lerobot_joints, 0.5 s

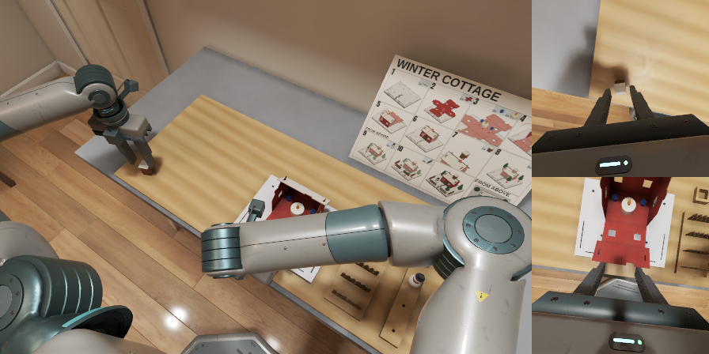R joints 96 -10 -100 125 -107 89 -53, 366 139 63, 32 5 -94, 15 -99 0, 70. L joints 106 102 -105 124 87 -93 52, 344 572 72, 0 0 -100, 50 -87 0, 44. Torso joints 628. Base. Camera 212 -34 759, 39 38 -84, 67 -74 -2
{"right_j1.pos": 96.1, "right_j2.pos": -9.8, "right_j3.pos": -99.9, "right_j4.pos": 124.6, "right_j5.pos": -106.8, "right_j6.pos": 89.1, "right_j7.pos": -52.7, "right_grip.pos": 55, "left_j1.pos": 106.3, "left_j2.pos": 101.8, "left_j3.pos": -105.0, "left_j4.pos": 123.7, "left_j5.pos": 87.5, "left_j6.pos": -92.5, "left_j7.pos": 52.2, "left_grip.pos": 34, "t1.pos": 628.1, "forward.pos": 0.0, "left.pos": 0.0, "turn_left.pos": 0.0}

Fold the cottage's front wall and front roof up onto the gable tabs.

{"right_j1.pos": 99.4, "right_j2.pos": -6.3, "right_j3.pos": -94.6, "right_j4.pos": 119.1, "right_j5.pos": -99.7, "right_j6.pos": 88.5, "right_j7.pos": -62.5, "right_grip.pos": 55, "left_j1.pos": 106.3, "left_j2.pos": 101.9, "left_j3.pos": -105.0, "left_j4.pos": 123.7, "left_j5.pos": 87.5, "left_j6.pos": -92.6, "left_j7.pos": 52.2, "left_grip.pos": 34, "t1.pos": 628.1, "forward.pos": 0.0, "left.pos": 0.2, "turn_left.pos": 0.0}
